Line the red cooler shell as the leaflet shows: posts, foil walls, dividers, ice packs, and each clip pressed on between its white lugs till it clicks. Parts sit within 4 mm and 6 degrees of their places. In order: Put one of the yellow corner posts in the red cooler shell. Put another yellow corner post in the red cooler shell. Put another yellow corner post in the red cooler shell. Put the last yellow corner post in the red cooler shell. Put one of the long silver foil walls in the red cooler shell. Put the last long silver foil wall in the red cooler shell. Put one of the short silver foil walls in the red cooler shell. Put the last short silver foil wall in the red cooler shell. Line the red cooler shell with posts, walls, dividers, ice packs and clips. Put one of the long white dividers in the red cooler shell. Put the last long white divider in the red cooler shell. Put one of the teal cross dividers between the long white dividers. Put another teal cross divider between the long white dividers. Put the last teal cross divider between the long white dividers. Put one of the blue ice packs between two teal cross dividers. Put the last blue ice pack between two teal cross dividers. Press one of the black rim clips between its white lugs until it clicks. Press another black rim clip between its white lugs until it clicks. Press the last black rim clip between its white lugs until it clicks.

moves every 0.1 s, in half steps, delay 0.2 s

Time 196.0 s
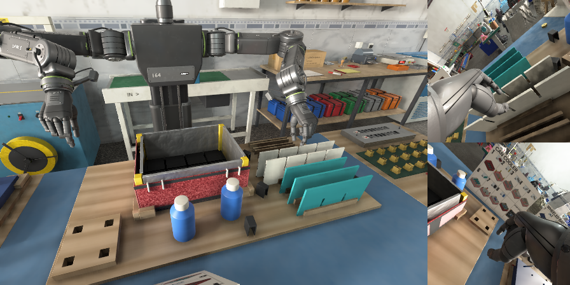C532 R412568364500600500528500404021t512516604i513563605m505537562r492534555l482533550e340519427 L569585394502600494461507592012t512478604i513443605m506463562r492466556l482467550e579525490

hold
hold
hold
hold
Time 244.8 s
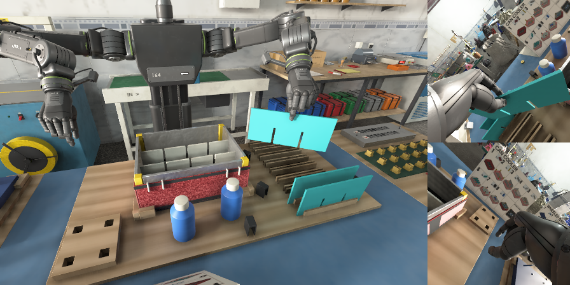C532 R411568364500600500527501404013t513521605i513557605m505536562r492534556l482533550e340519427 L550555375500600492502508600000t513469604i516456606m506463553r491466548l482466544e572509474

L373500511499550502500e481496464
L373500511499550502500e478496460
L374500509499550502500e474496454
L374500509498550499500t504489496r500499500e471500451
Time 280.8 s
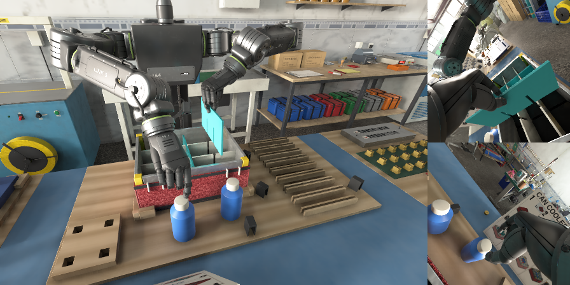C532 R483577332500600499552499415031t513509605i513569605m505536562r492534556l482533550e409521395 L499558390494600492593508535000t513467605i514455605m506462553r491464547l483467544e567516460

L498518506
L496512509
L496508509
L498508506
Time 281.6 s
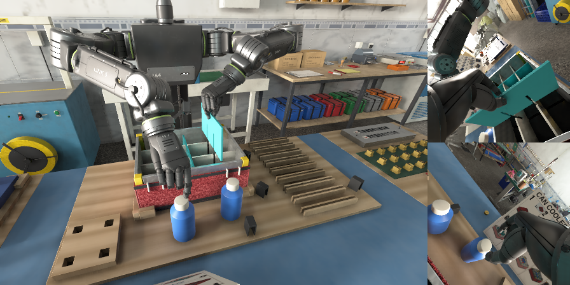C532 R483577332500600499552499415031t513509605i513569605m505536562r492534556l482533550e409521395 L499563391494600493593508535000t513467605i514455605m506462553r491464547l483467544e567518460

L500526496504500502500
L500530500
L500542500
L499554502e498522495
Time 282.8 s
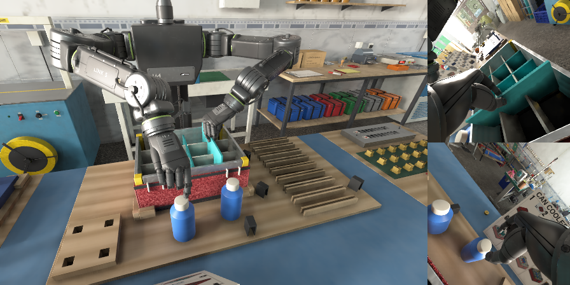C532 R483577332500600499552499415031t513509605i513569605m505536562r492534556l482533550e409521395 L499582389492600497593508535000t513467605i514455605m506462553r491464547l483467544e566527457

L497532501
L499528502e494512493
L499522502500500500500e494510493
L499520502e494508493
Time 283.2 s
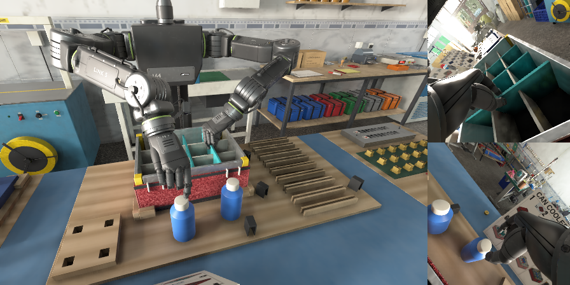C532 R483577332500600499552499415031t513509605i513569605m505536562r492534556l482533550e409521395 L499588389492600497593508535000t513467605i514455605m506462553r491464547l483467544e565530456

hold
hold
hold
R497512501
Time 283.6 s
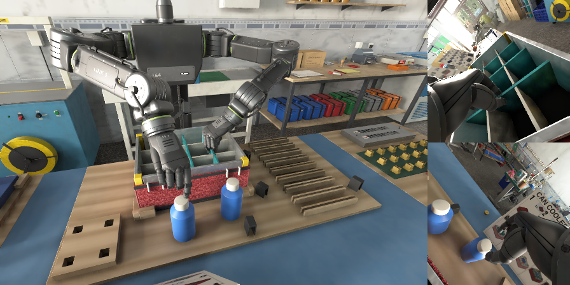C532 R483577332500600499552499415031t513509605i513569605m505536562r492534556l482533550e409521395 L499592389492600497593508535000t513467605i514455605m506462553r491464547l483467544e565531456

R496528498503500499500
R496544498
R496552500
R497552501
R497542501
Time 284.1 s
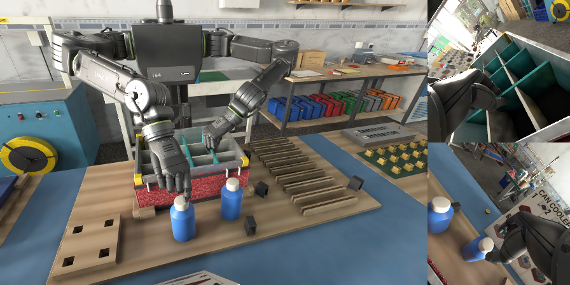C532 R483580332500600500552500415031t513509605i513569605m505536562r492534556l482533550e410523395 L499592389492600497593508535000t513467605i514455605m506462553r491464547l483467544e565531456

R499526502
hold
R498504504
hold
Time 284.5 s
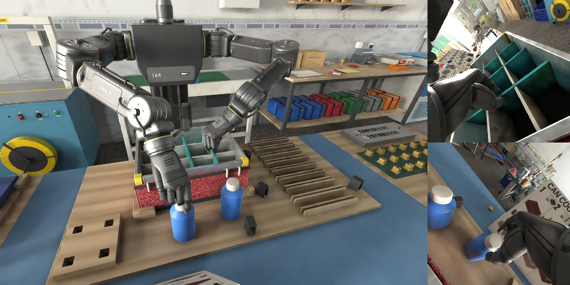C532 R483588332500600501552500415031t513509605i513569605m505536562r492534556l482533550e411527395 L499592389492600497593508535000t513467605i514455605m506462553r491464547l483467544e565531456

hold
hold
Rt500506500i500495500 Lt501494498i501506498l500501501
Lt499500500i500501500l500500501
Ri500495500 Lt500501500i500499500l500499500
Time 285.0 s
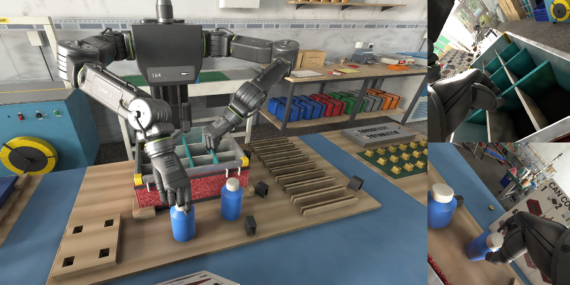C532 R483589332500600500552500415031t513509605i513569605m505536562r492534556l482533550e411528395 L499592389492600497593508535000t513467605i514455605m506462553r491464547l483467544e565531456

Rt500504500i500495500 Lt500502500i500499500l500499500
Rt500504500i500495500 Lt501502500i500498500
Rt500504500i500495500 Lt500503500i499497500
Rt500505500i500495500 Lt500508500i499492500m500502503r500501503l501501502
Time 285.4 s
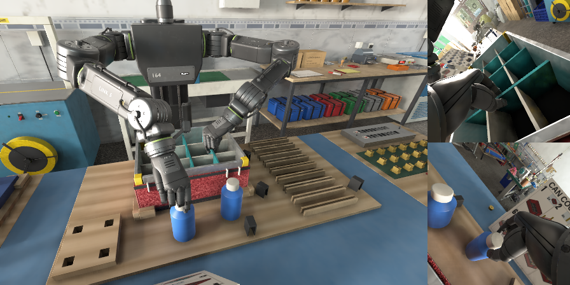C532 R483589332500600500552500415021t513516605i513562605m505536562r492534556l482533550e411528395 L499592389492600497593508535000t513469605i514453606m506462553r491464547l482466544e565531456

Rt500505500i500499500 Lt499513500i499487500m500501503
Rt500501500i500498500 Lt500516500i500483500m500501506r500502506l501501502
Rt500508498i501490498m500500499r500500499l500500499 Lt500515500i500485500
Rt501515496i502482495m500500497r500500497l500500498 Lm499500505r500500503l500500501
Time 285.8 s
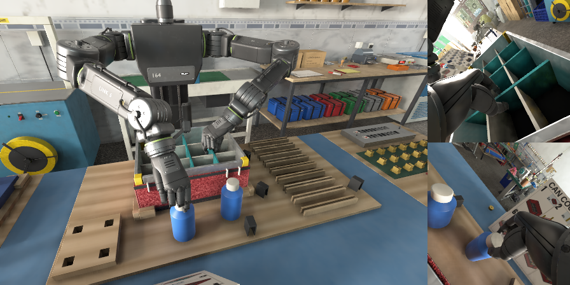C532 R483589332500600500552500415017t513519605i513560606m505536562r492534556l482533550e411527395 L499592389492600497593508535009t513476605i513446606m506463555r492465549l482467546e565531456

Rt502521493i503477492l501500498 Lm499500504r500500502l500500501
Ri503479493m500500497l501500498 Lr500500502l500500501
Rt501521494i503478493m500500497r500500498l501500498 Ll500500501
R497488503r500500498 L499490502l500500501
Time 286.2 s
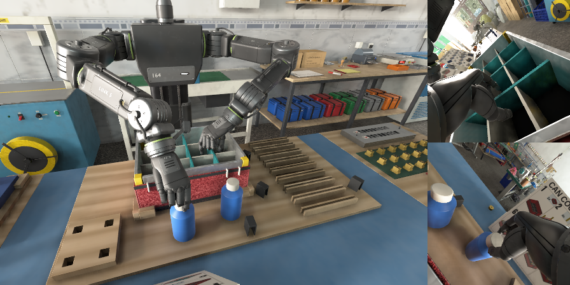C532 R483589332500600500552500415014t513520604i513558605m505536559r492534553l482533548e411527395 L499592389492600497593508535031t513491605i513431606m505464561r492466554l482468548e565531456

R497470503m500500497r500500498l500500498 L499474502r500500501l500500501
R498444504 L497448501l500500501
R498414504t502522493m500500498r500500498l500500498e499454502 L497424503
R500386504 L498418499503498499500l500499501
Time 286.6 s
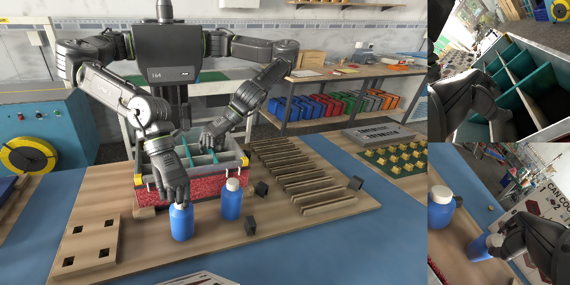C532 R482587332500600500552500415014t512520605i512558605m505537556r492534551l483533546e410527395 L499590389492600497593508535031t513491605i513431606m505463562r492466555l482468549e565531456

R498368506m500501498r500500498l500501498 L501426492503496499500
R496368514 L505446483502486501500e494472493
R493382527 L507466473500476500500e492470492
R489406552r499501499l500501499 L511480463501464498500e492474492
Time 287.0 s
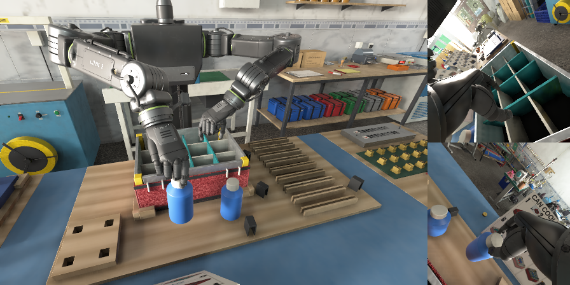C532 R483569332501600500552500415015t512520604i512558605m505537554r492534549l482533544e409518396 L499578388493600498593508536031t513491605i513431606m505463562r492466555l482467550e565526457

R483434580 L513490455502458496500e487476486
R479458606 L514494452503454497500e484478482
R474478626 L514496447503452499500e480472481
R470488637r500501499 L517498446501450498500e477472477
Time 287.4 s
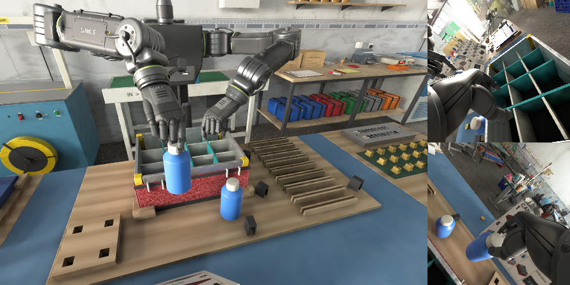C532 R481554340501600500552499415015t512520604i512558605m505537553r491535548l482535543e403509397 L502575382494600498584506554031t513491605i513431606m505463562r492466555l482467550e564521456

R469496643 L517498446501450498500
R471498640 L517498444502450496500
R473500634e457476519 L517498444502452496500
R475506613 L517498444502452496500
